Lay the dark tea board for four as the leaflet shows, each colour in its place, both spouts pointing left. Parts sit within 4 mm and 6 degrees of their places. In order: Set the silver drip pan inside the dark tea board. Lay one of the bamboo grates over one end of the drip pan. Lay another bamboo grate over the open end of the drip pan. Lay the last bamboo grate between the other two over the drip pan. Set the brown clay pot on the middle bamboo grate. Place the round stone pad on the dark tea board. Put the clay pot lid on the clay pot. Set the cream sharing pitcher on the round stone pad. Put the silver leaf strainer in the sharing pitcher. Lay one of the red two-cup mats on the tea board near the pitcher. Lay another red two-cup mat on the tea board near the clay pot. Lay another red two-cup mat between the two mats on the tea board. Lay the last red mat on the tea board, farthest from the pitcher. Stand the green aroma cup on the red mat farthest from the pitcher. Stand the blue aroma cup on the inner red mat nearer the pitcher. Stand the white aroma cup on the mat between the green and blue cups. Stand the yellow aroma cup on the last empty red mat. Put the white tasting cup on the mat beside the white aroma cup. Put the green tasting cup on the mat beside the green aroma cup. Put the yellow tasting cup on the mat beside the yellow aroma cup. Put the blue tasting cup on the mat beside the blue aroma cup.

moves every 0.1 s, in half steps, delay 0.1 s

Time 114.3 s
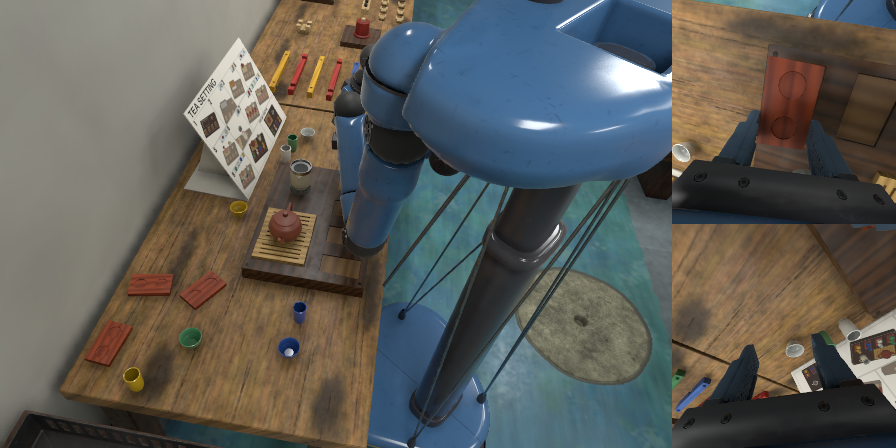C547 R521710553475595518430496429064e588699501 L526722512510598519483520404056e529700430

hold
R500498500
R500492500e498492500 L500492500e500492500
R500478500e500478500 L500478500e500478500
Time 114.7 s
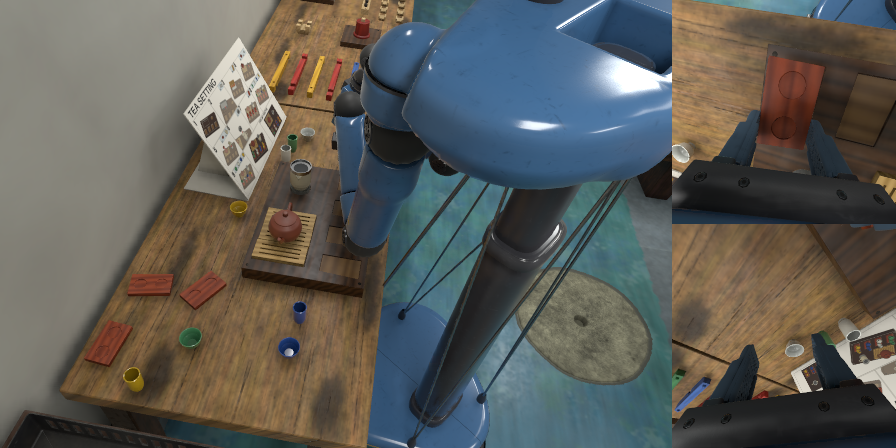C547 R521710553475595518430496429064e588699501 L526722512510598519483520404056e529700430

R500462500e498464500 L500462500e500464502
R500452500e495458503 L500450500e499458504
R500448500e495458503 L500448500e499458506
R500454500e498460501 L500454500e500460502
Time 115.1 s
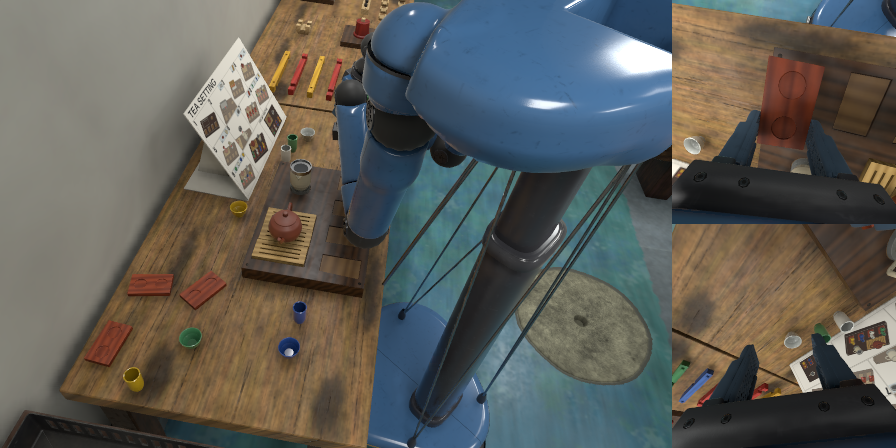C547 R521701553475595518430496429064e587692501 L526712512510598519483520404056e529693430

R500460500e500460500 L500460500e500460500
R500464500e502460499 L500464498e500460498
R500472500e505462495 L502472499e501462494
Re505478495 Le501478494
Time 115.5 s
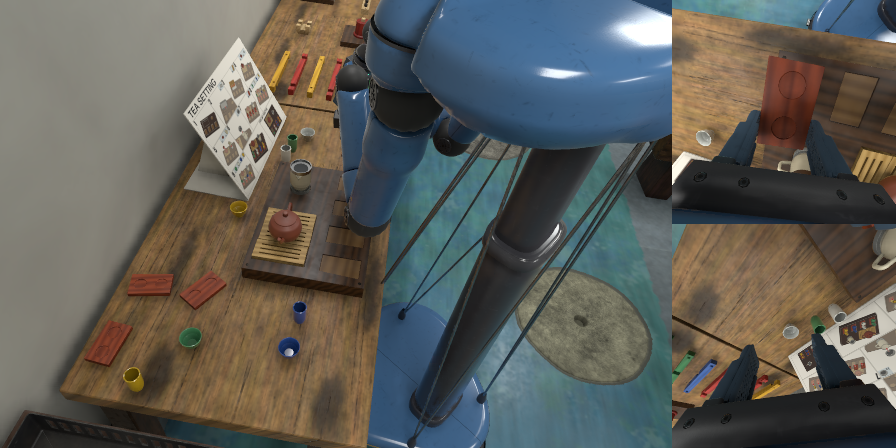C547 R521692553475595518430495429064e587683501 L526704512510598519483520404056e529684431

R500498498 L500498500
hold
hold
hold
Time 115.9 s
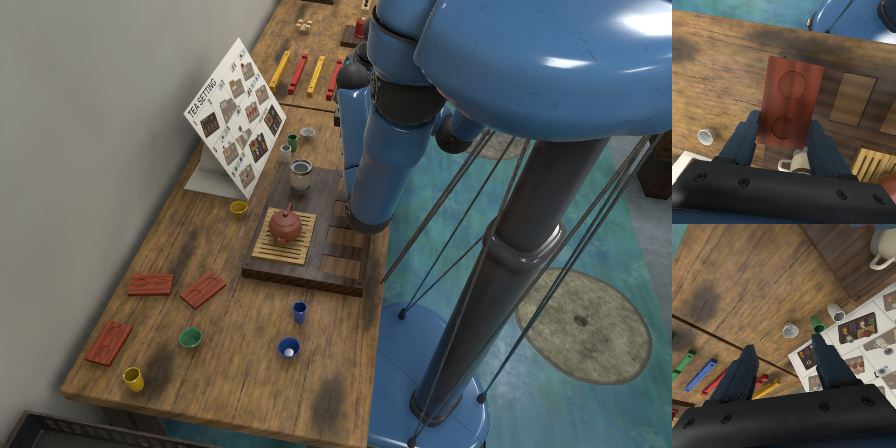C547 R521692553475595518430496429064e588680501 L526703512510598519483520404056e529681430

L500526498492500500500
L499558496484500498500
L499588496476500498500
L497604495474500498500
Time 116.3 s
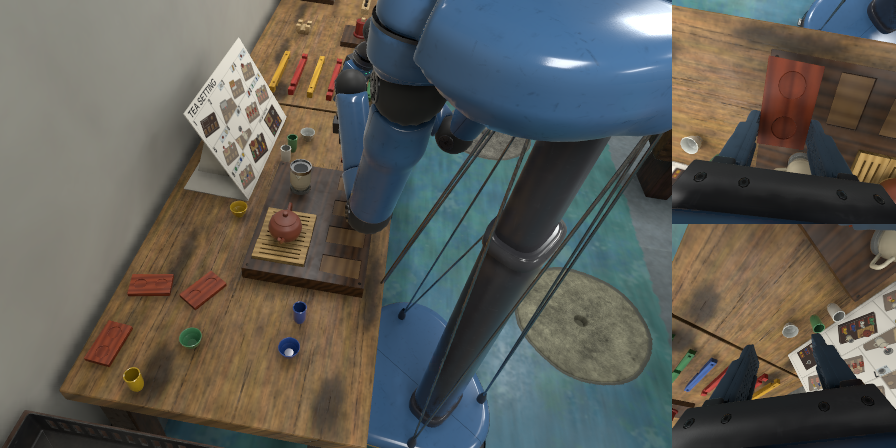C547 R521692553475595518430496429064e588680501 L526710511511599512483514402056e529681430

L499592496482500498500
L499566498492498500500
L500532498
L500508498500500500500
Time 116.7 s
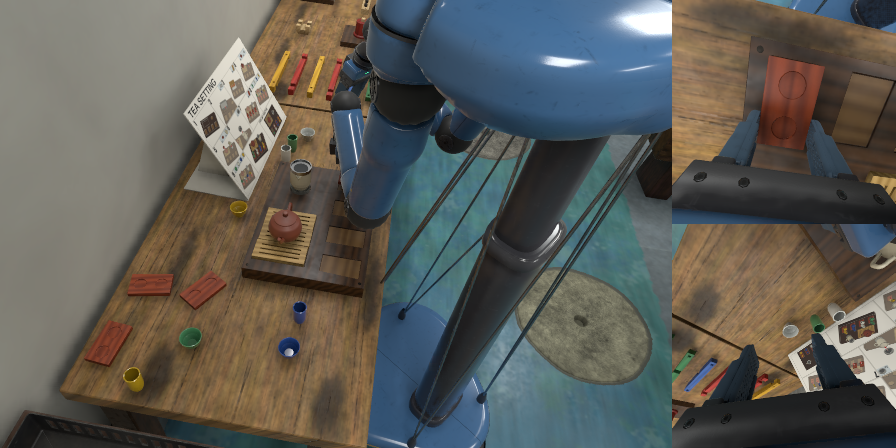C547 R521692553475595518430496429064e588680501 L525730511512599498484500401056e529681433

hold
L500498500
hold
hold
L502508500
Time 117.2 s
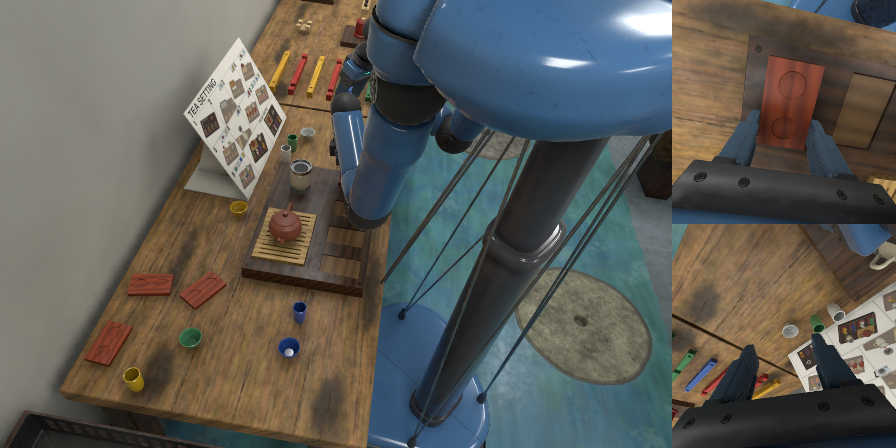C547 R521692553475595518430496429064e588680501 L525731510512599498484500401056e529681433

L502518499
L500518498
L500514498
L500508500
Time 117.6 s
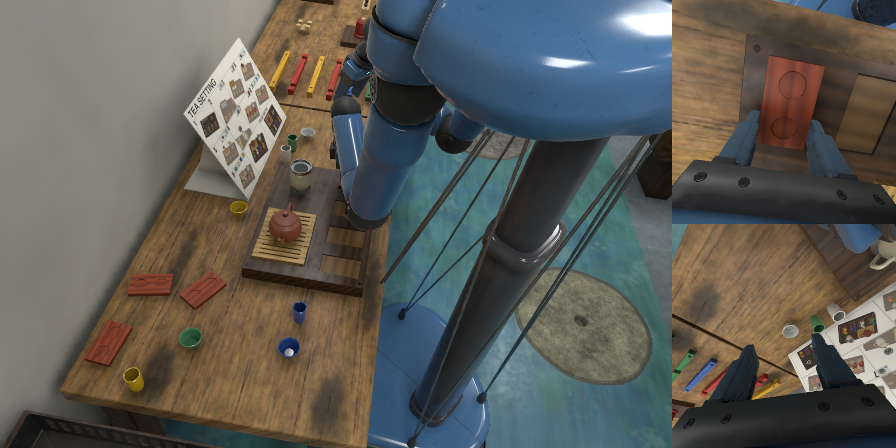C547 R521692553475595518430496429064e588680501 L525734510512599498484500401056e529681433

hold
hold
L500500500500500500512
hold
hold
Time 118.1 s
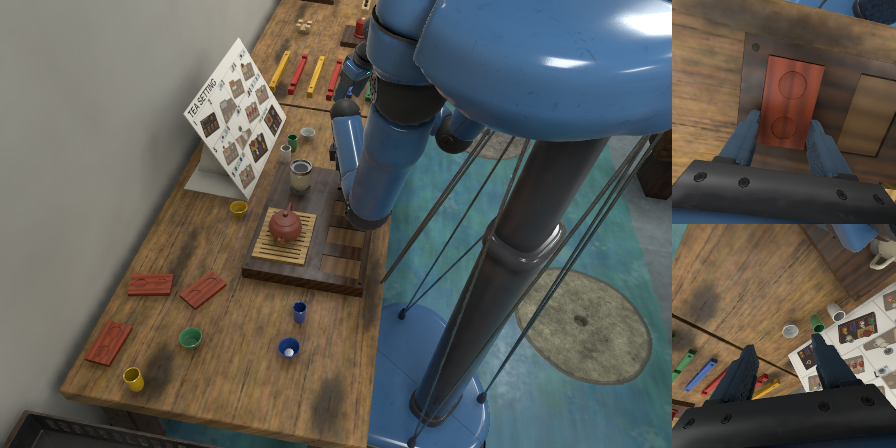C547 R521692553475595518430496429064e588680501 L525735510512599498484500401056e529681433

hold
L500498500
L500486500
L497472497
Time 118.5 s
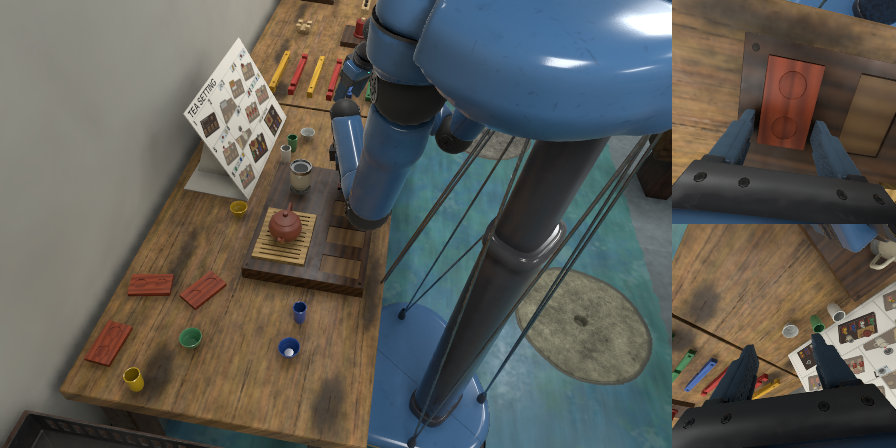C547 R521692553475595518430496429064e588680501 L525735511512599498484500401068e529681433

L485454486500496500500
L468440470502490500503
L448436453508482502500
L430440438513476505500
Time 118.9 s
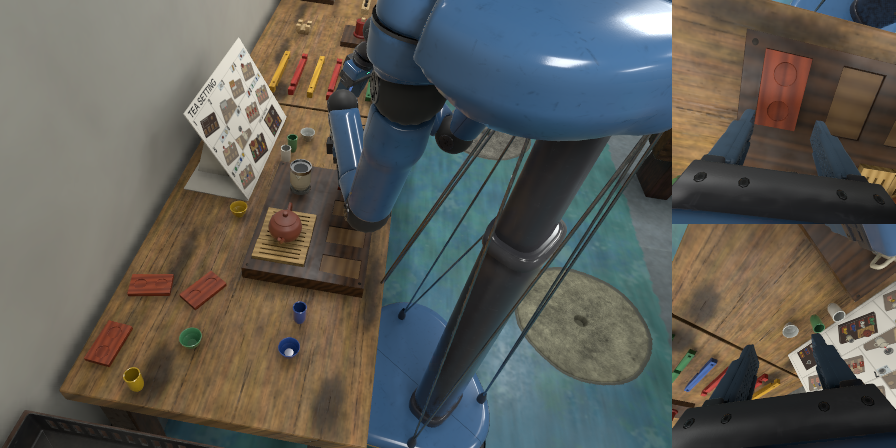C547 R521692553475595518430495429064e588680501 L522725507512599499487501401068e528681430

L420448430515474506500
L414456428515472508500
L413464426512472509500
L411470423508472508500
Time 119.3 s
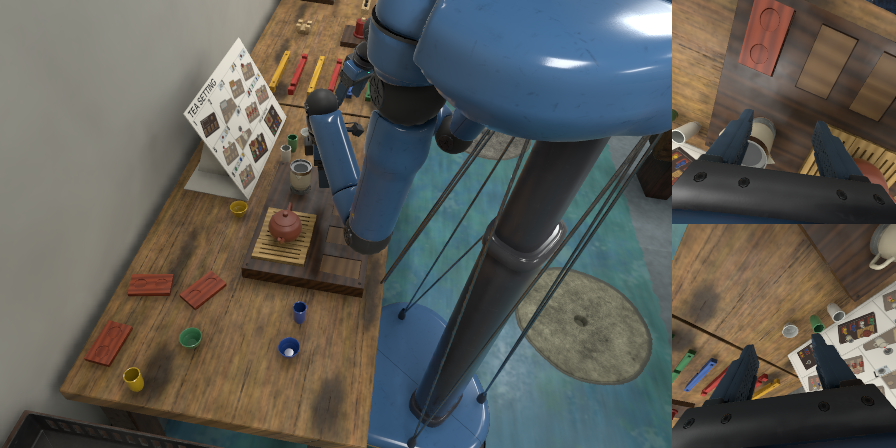C547 R521692553475595518430495429064e588680501 L505713493507599512506512401071e529684417

L410476421506470510500
L408480419502470509500
L408484419502470509500
L407490416500470508500
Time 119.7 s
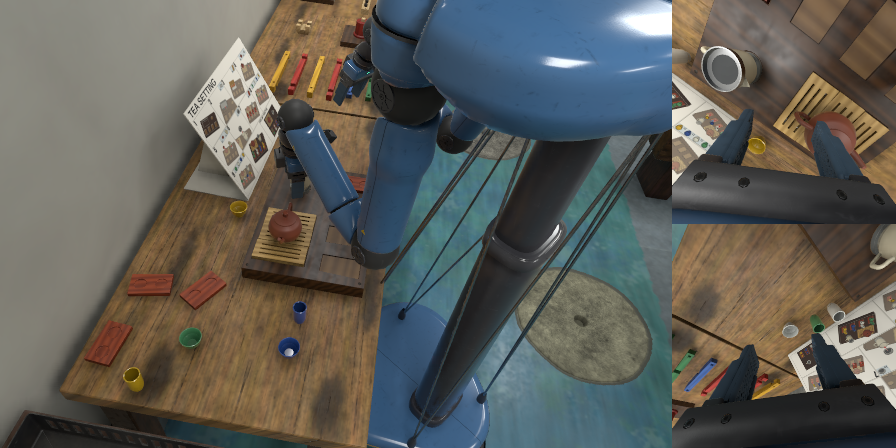C547 R521692553475595518430495429064e588680501 L485707476498598518527518405071e532684409

L407494416498470508500
L407496416496470507500
L407500414495468505500
L409506415493468503500
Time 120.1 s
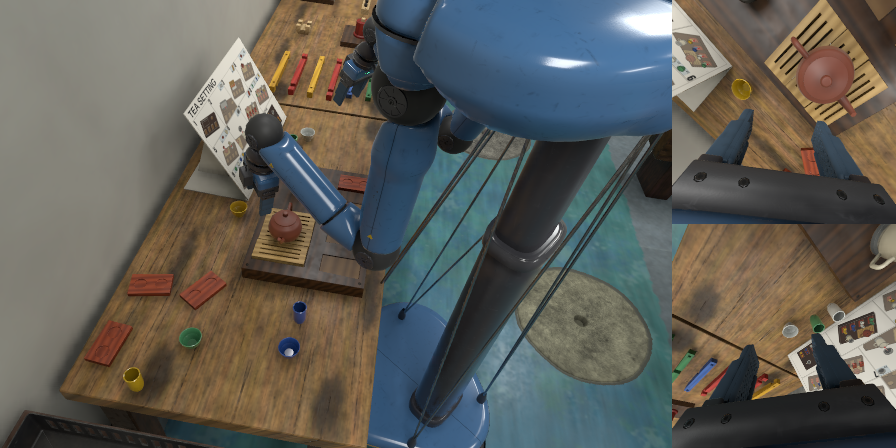C547 R521692553475595518430495429064e588680501 L465706458489598517546520414071e531684409

L409510415494470501500
L409512415494470499500
L411516415493470494500
L413520416492470490500
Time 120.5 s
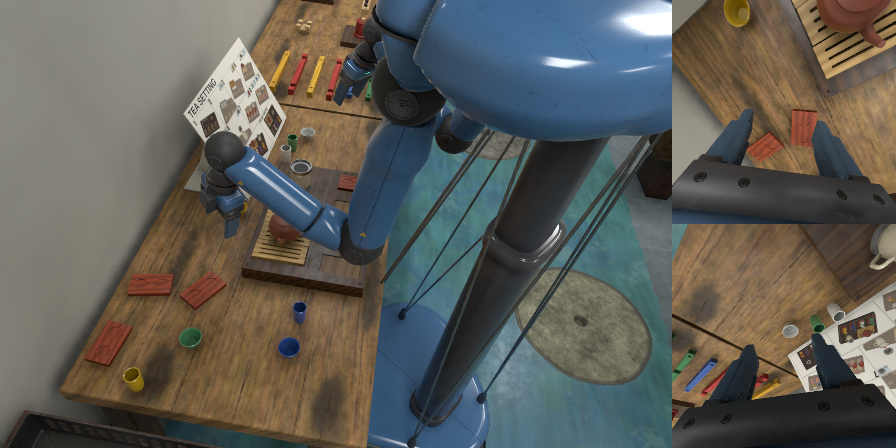C547 R521692553475595518430495429064e588680501 L445707439486598510565517426071e522684412

L415526416493470486500
L417528417493472484500
L417532417495472485500
L417534419497470487500
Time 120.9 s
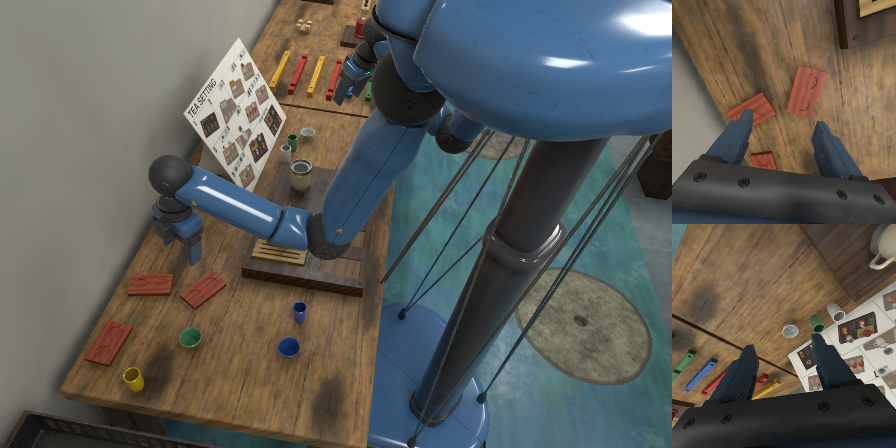C547 R521692553475595518430495429064e588680501 L427713421495600504581506441071e505680411

L416538421497470493500
L416540422496472499500
L419542423497474503500
L424542429497476503500
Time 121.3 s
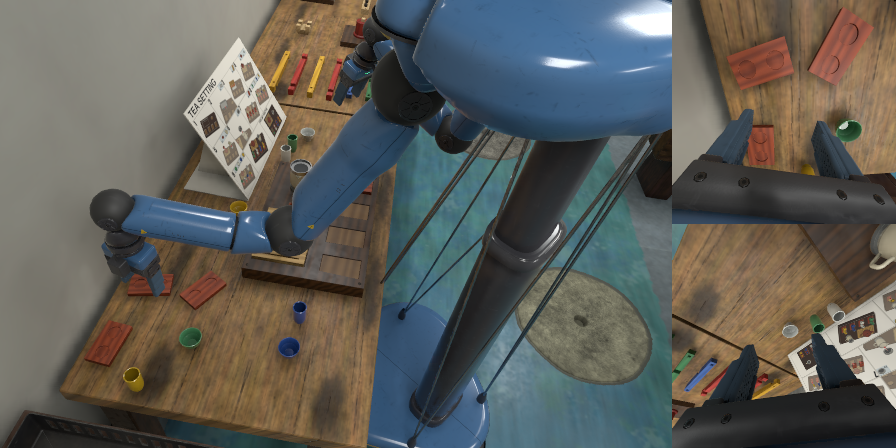C547 R521692553475595518430495429064e588680501 L408721404501600502592499460071e487672407

L440536443498480501500
L458524461498486501500
L478512480
L493504494500498502500
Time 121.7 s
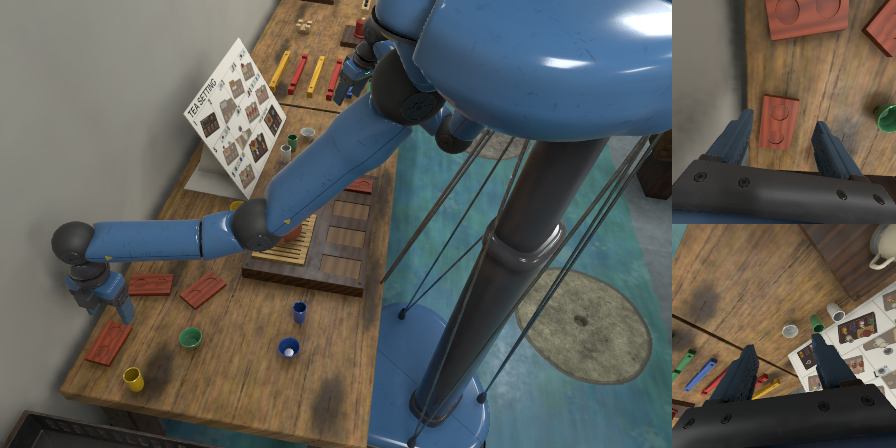C547 R521692553475595518430496429064e588680501 L395729391501600500597499474071e474663401

hold
hold
L500516500
L500538498
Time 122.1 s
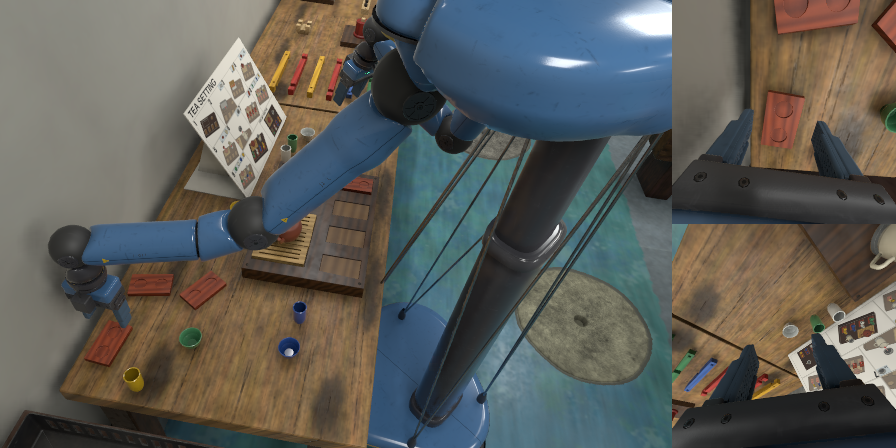C547 R521692553475595518430495429064e588680501 L394729391500600500597500475071e473662401

L500554498
L500558498
L500546500
L500528500
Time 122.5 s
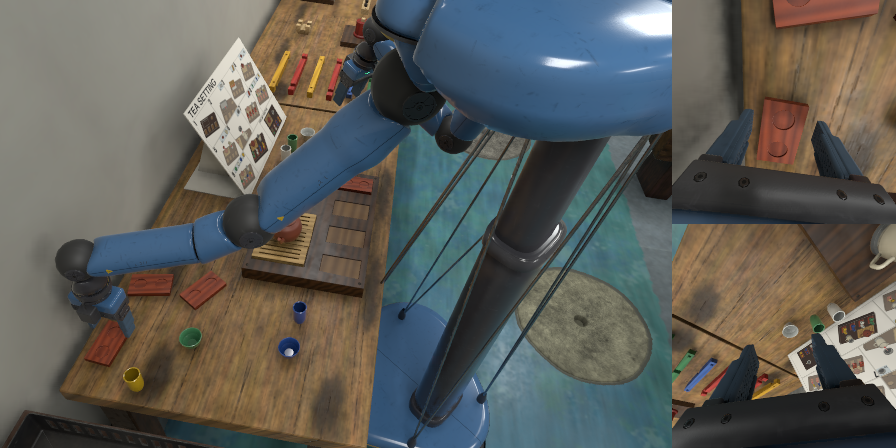C547 R521692553475595518430496429064e588680501 L394740390500600500597500475071e471660400

L500512500
hold
hold
L500498500500500500479
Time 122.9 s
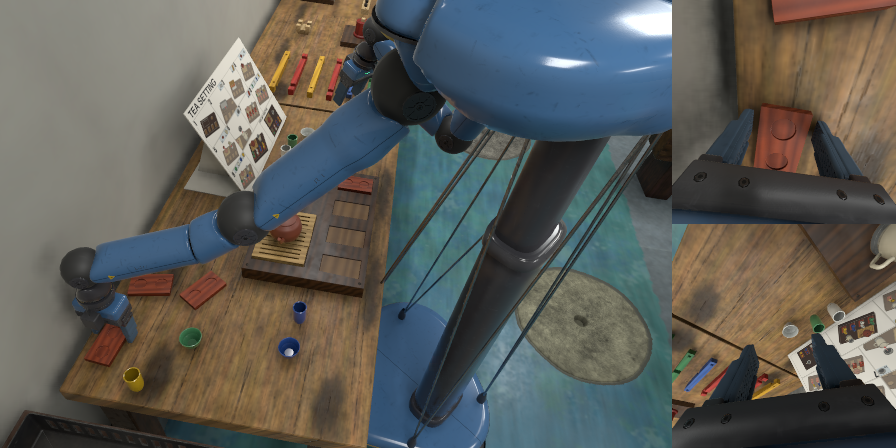C547 R521692553475595518430496429064e588680501 L394744390500600500597500475071e469658400

L500500500
hold
hold
hold
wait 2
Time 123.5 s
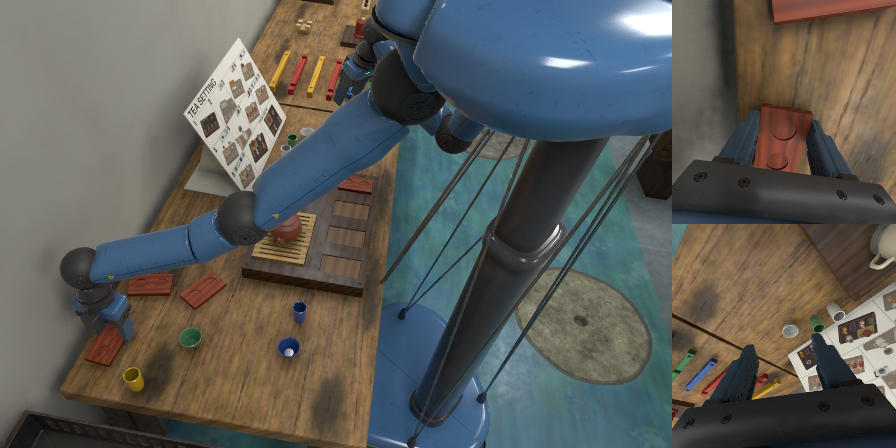C547 R521692553475595518430496429064e588680501 L394744390500600500597500475056e469658400

hold
L500500500500500500492
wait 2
L502486500
L506470501
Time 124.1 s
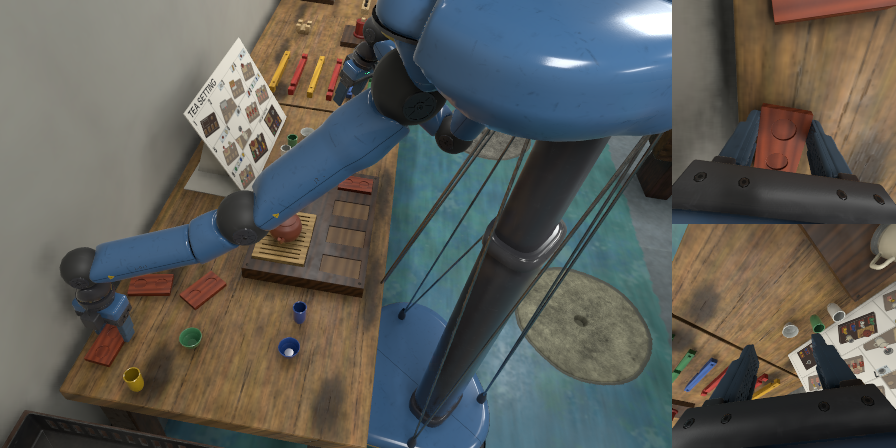C547 R521692553475595518430496429064e588680501 L394744390500600500597500475055e469658400

L520456511500506500500
L539446519500512500500
L561442531500518500500
L577442539500524500500
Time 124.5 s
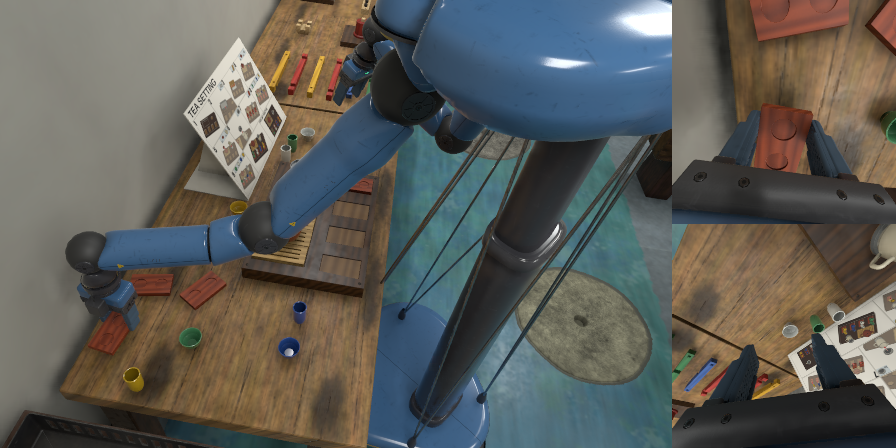C547 R521692553475595518430496429064e588680501 L400734393499600500595501469055e478666402

L590446546500530498500
L599452550500532498500
L604458554500534500500
L606464556500534500500
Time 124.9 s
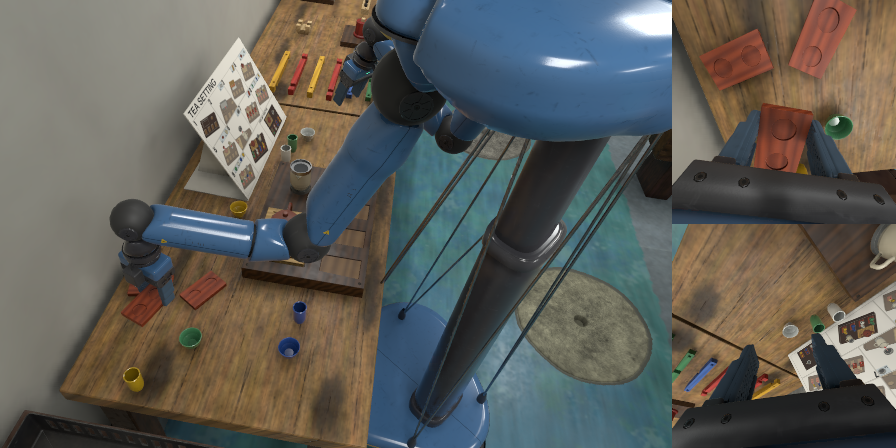C547 R521692553475595518430496429064e588680501 L418723402499600500588501452055e497677407

L608468556499534504500
L606472556500534510500
L608474556501536513500
L608478556502536511500
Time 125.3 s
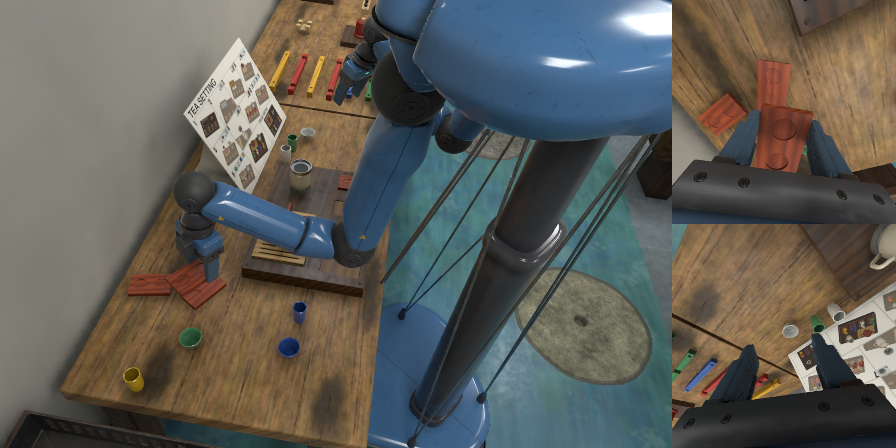C547 R521692553475595518430496429064e588680501 L444715416493600500570505428055e520683409

L607482558501536506500
L609484559501536502500
L611488559500536498500
L611492559501536496500
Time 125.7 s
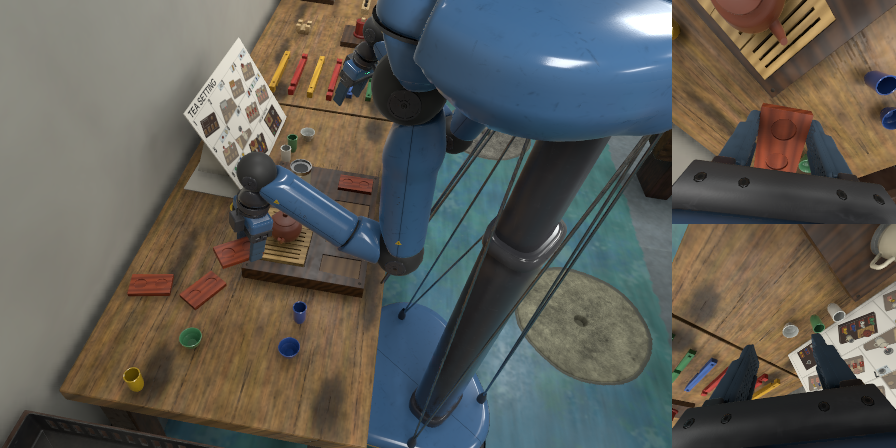C547 R521692553475595518430496429064e588680501 L468711429489599503547508412055e543683405

L612496557501536496500
L614498558501536494500
L614504558499536494500
L610510555498534491500
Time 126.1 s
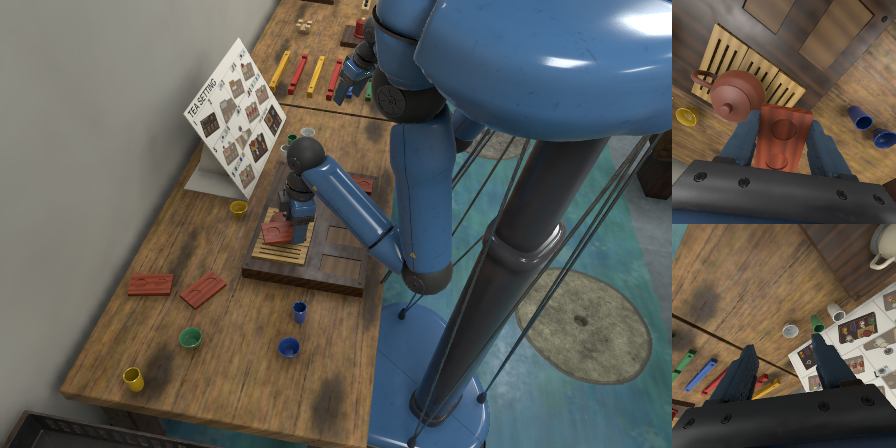C547 R521692553475595518430496429064e588680501 L493710441492600505522507403055e554680392

L606518554496534491500
L601528551494532492500
L596540547493530494500
L586558545495528495500
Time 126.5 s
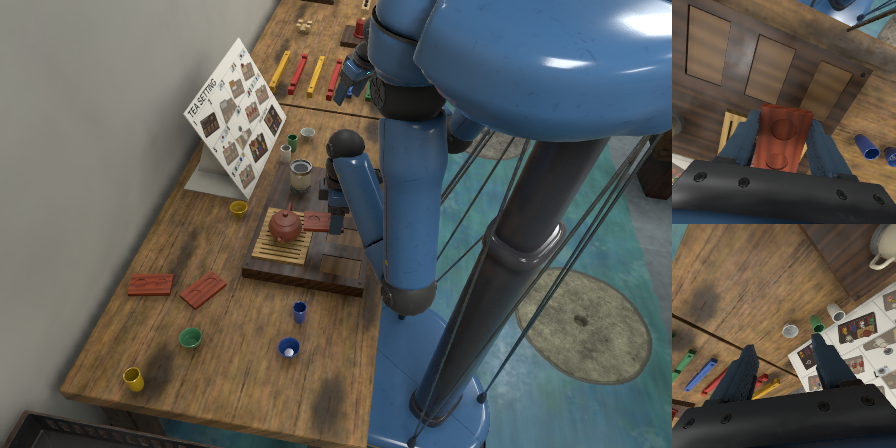C547 R521692553475595518430496429064e588680501 L516715452498600502498502400055e544678379

L573572538497524497500
L546568523500514498500
L520554511
L505530503
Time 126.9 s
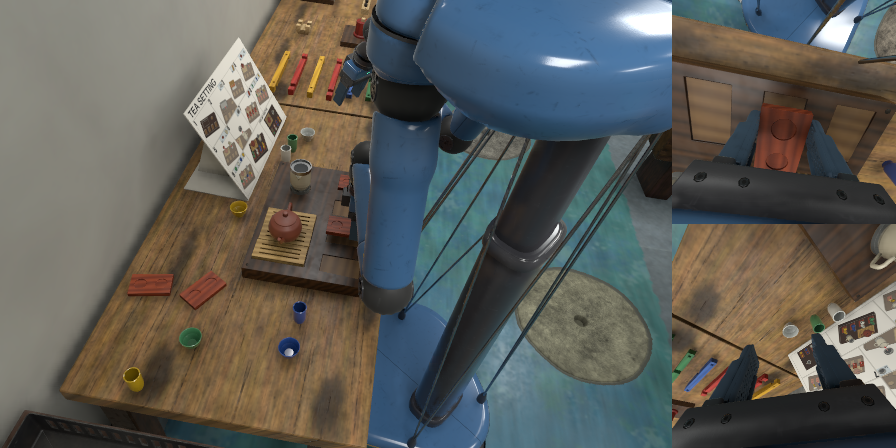C547 R521692553475595518430496429064e588680501 L528727459499600500484500401055e534679380

hold
hold
L500500500
L500502500
L500510498
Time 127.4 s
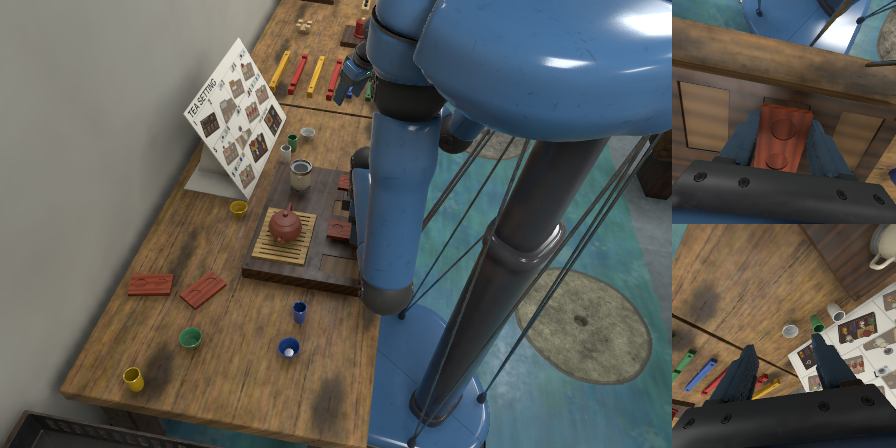C547 R521692553475595518430496429064e588680501 L529731459500600500484500401055e533679379

L502518499
L502518500
L500514500
L500508500
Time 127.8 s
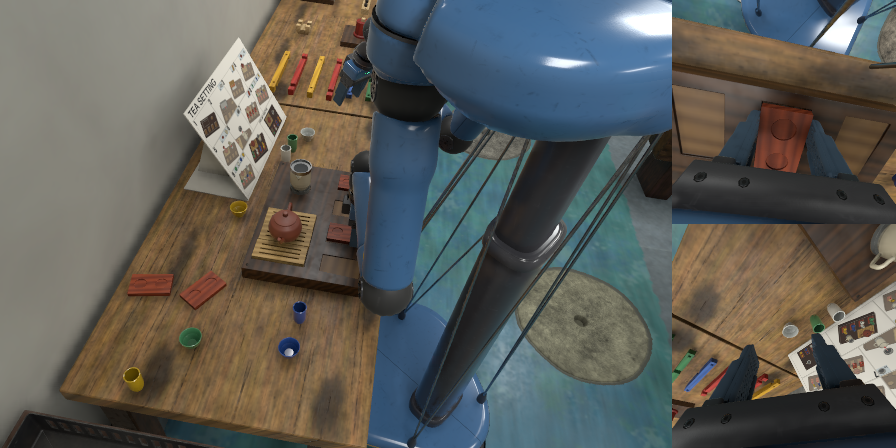C547 R521692553475595518430496429064e588680501 L529734459500600500484500401055e533679379

hold
hold
L500500500498502500512
hold
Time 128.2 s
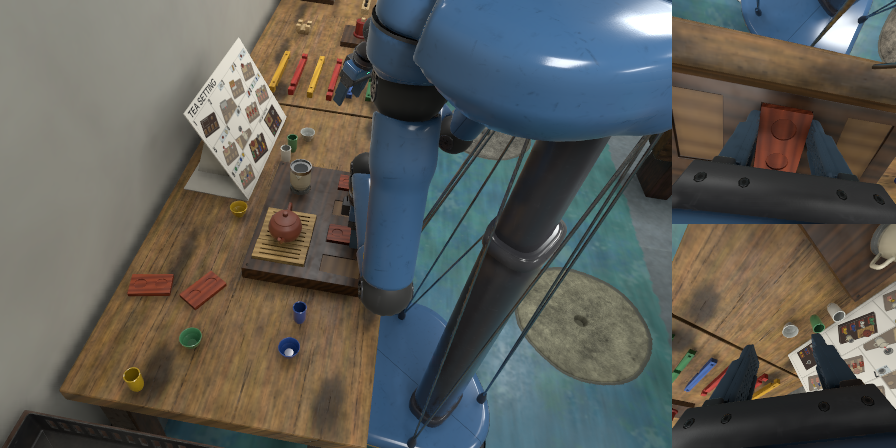C547 R521692553475595518430496429064e588680501 L529735459500600500484500401055e533679379

L500502500500500498500
hold
L500496500
L500484500
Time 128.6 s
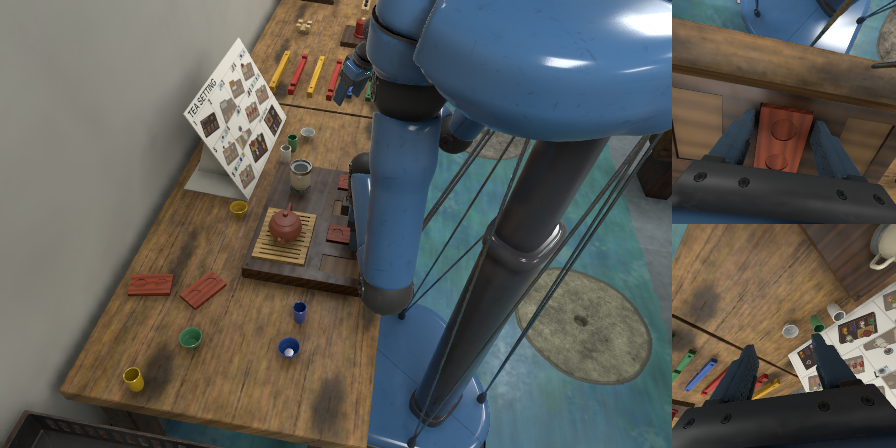C547 R521692553475595518430496429064e588680501 L529735459501600500483500401068e534679379

L495470497
L477452486500498500500
L455440475500496502503
L427440462500496502500
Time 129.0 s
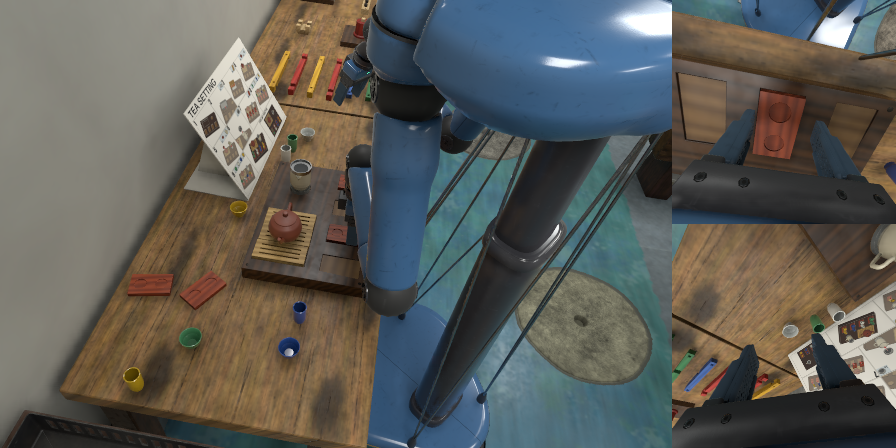C547 R521692553475595518430495429064e588680501 L525727457501600500484500401068e535679379

L408446454500496500500
L398456451501494502500
L392466452504494507500
L387474455504494509500
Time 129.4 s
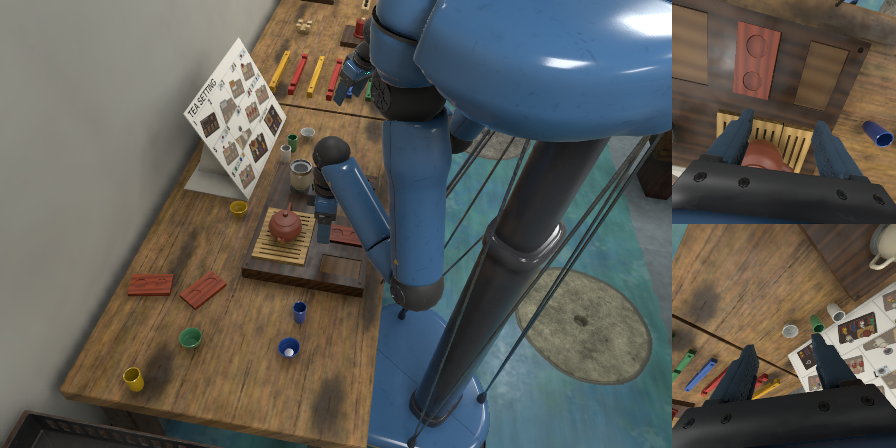C547 R521692553475595518430496429064e588680501 L505716447500600502488502401071e548679382

L383480456504494511500
L377488456503494513500
L376492458500494510500
L376496460498494508500
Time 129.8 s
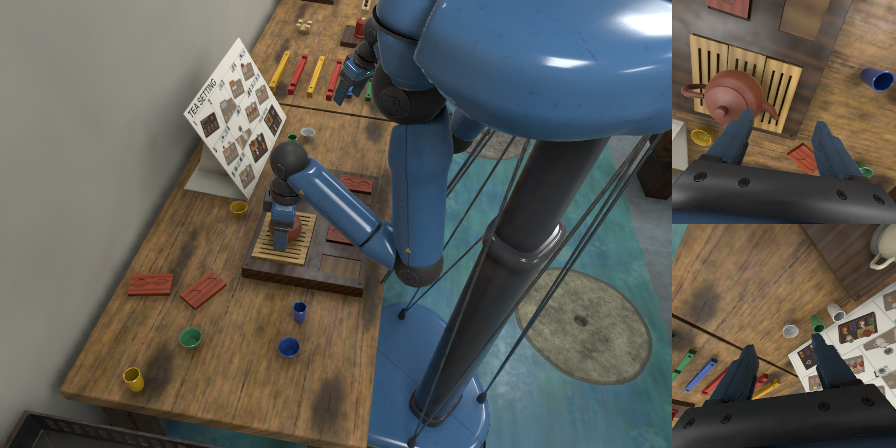C547 R521692553475595518430495429064e588680501 L480712438493600505492505400071e551681397

L375500462497494505500
L374506466496494501500
L375510471496494499500
L379514473495494495500
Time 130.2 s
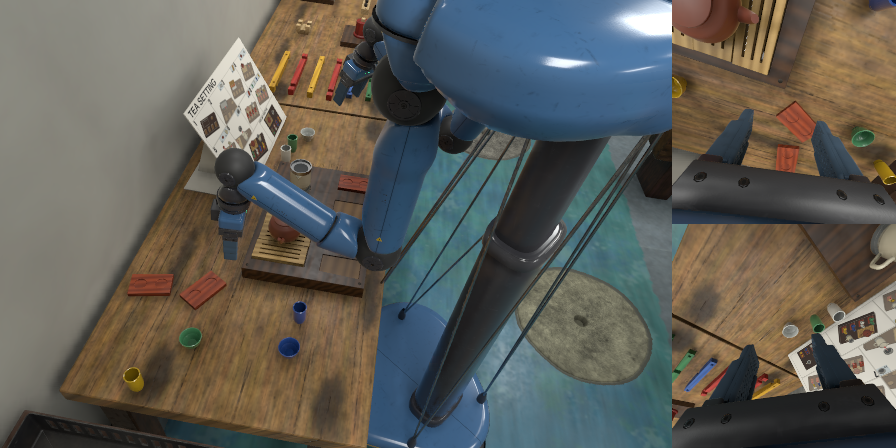C547 R521692553475595518430495429064e588680501 L452713430491600503497503400071e532684408

L380520476496494489500
L379526480496494489500
L380532484498494491500
L388540488499494496500
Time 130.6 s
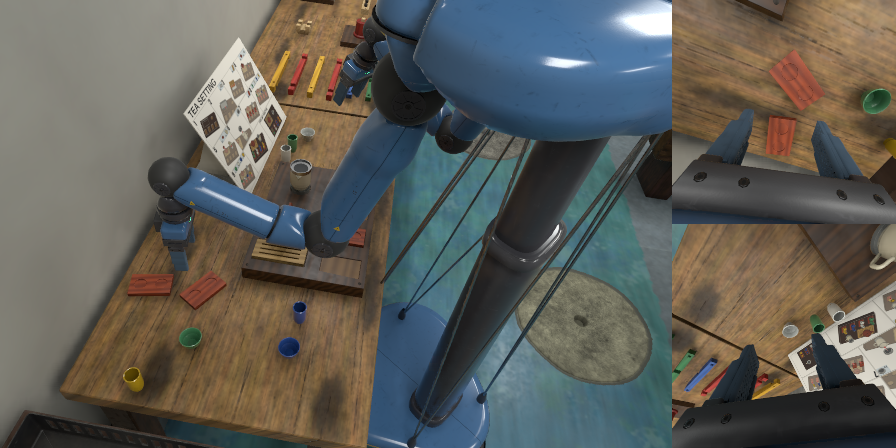C547 R521692553475595518430495429064e588680501 L426718425499600500501500400071e506680413

L397546492498494500500
L425544495500496502500
L455538498
L481522502
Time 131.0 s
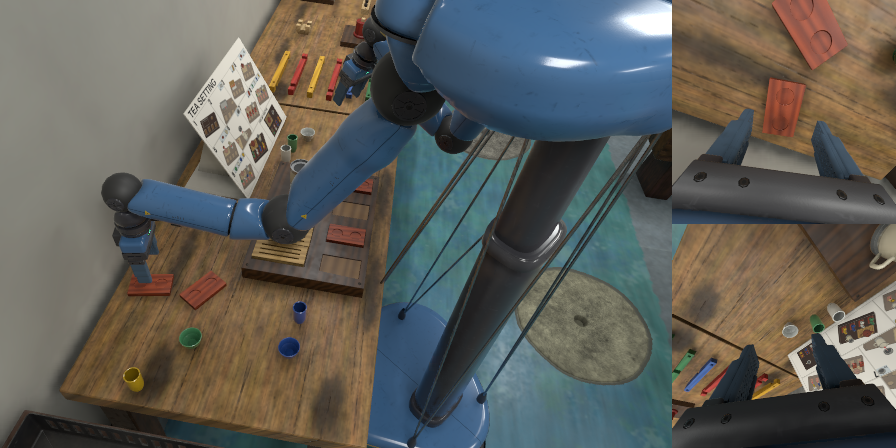C547 R521692553475595518430496429064e588680501 L407728423501600500505500400071e487672414

hold
L500500500
L500500500
L500504500
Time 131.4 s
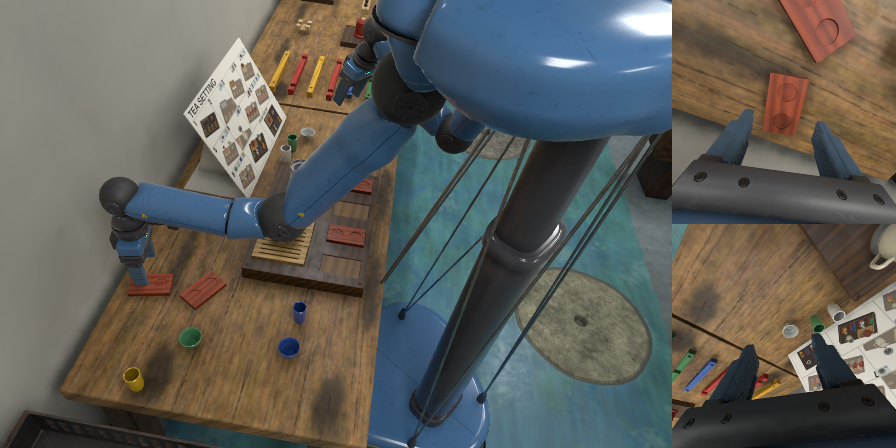C547 R521692553475595518430496429064e588680501 L406729423500600500505500400071e485671414

L500518500
L500536500
L500552500
L500560500
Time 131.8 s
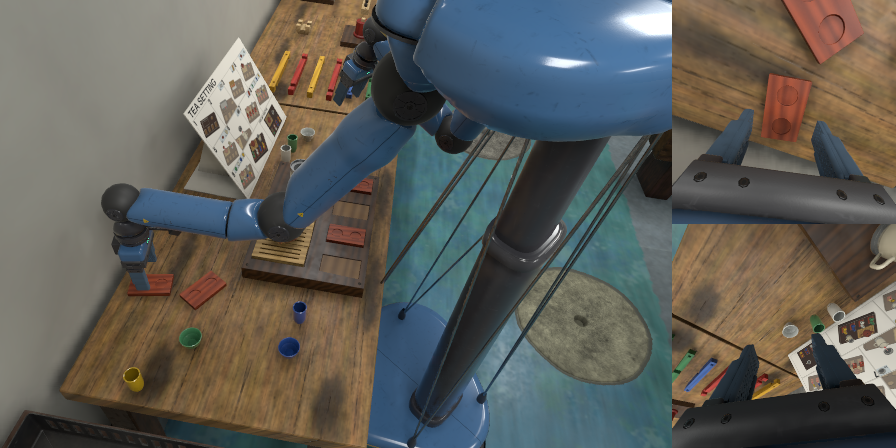C547 R521692553475595518430496429064e588680501 L405735423500600500505500400071e485671414

L500546500
L500528500
L500512500
hold
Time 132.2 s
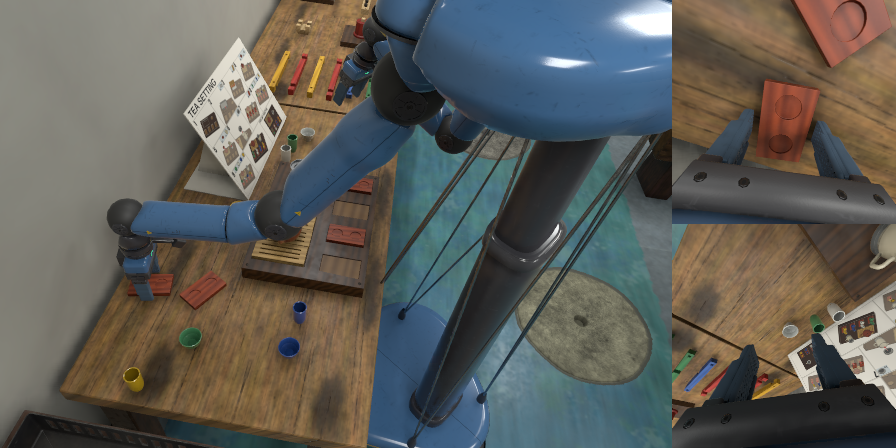C547 R521692553475595518430496429064e588680501 L406744423500600500505500400071e484670414

hold
L500500500500498500479
hold
L500500500
hold
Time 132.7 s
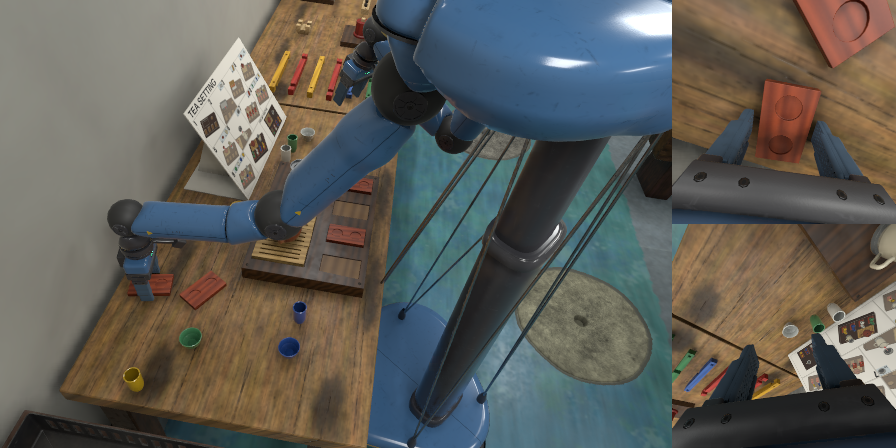C547 R521692553475595518430496429064e588680501 L405744423500600500506500400066e483670414

hold
hold
L500500500500500500492
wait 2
L502486500
L506470501
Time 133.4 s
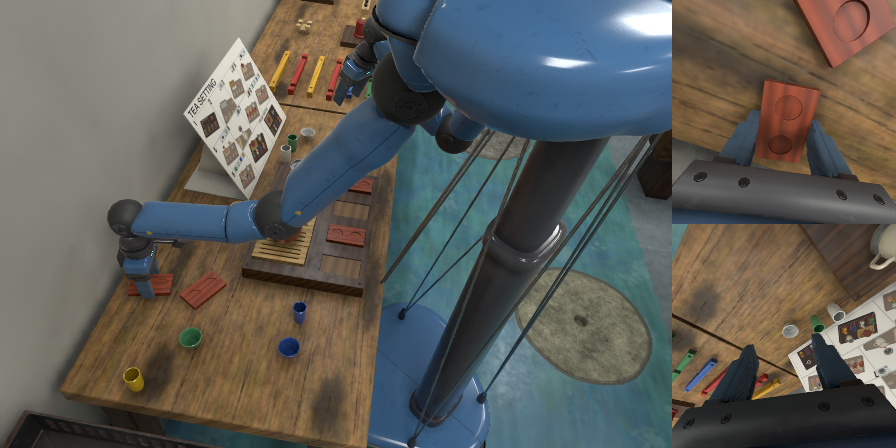C547 R521692553475595518430496429064e588680501 L405744423500600500506500400055e483670414

L522448511500502500500
L542430522
L566424534500504500500
L583424542500506500500
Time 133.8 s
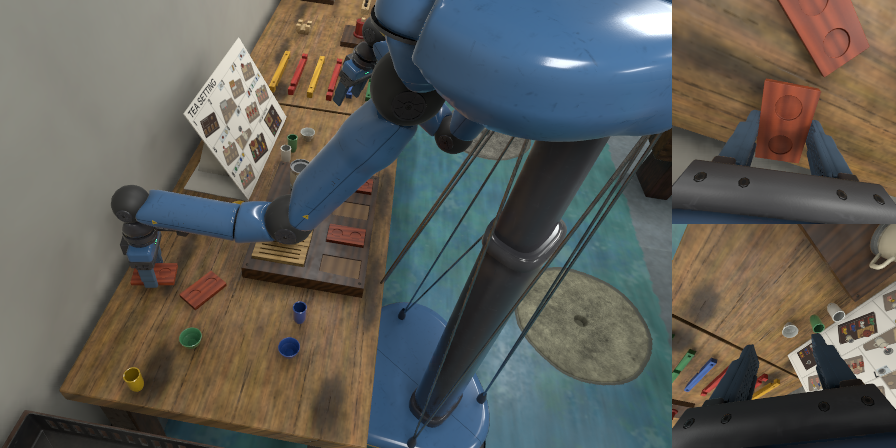C547 R521692553475595518430496429064e588680501 L410734425499600500505500400055e490674414

L594428547
L597436550500504500500
L600448555504506509500
L602456557508506516500
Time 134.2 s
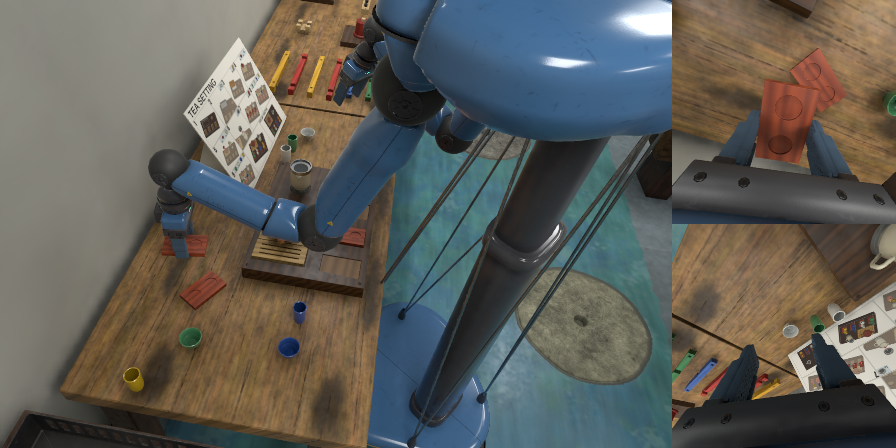C547 R521692553475595518430496429064e588680501 L430718435498600500501500400055e505680416

L604460557508506516500
L607466558507506512500
L609476559509506506500
L611484559508506500500
